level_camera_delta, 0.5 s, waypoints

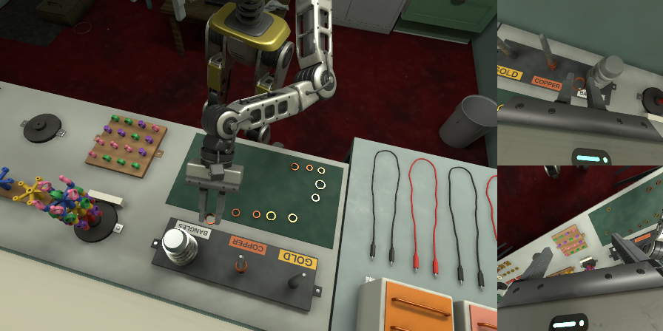R -184 359 570, 0 100 0, 86 0 -51, 110. L -77 605 201, -13 71 -69, -98 0 18, 24. Base. Camera 759, 1 88 48, 100 -1 0

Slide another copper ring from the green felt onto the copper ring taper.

R500500500 L567475416499498500477 B500500500
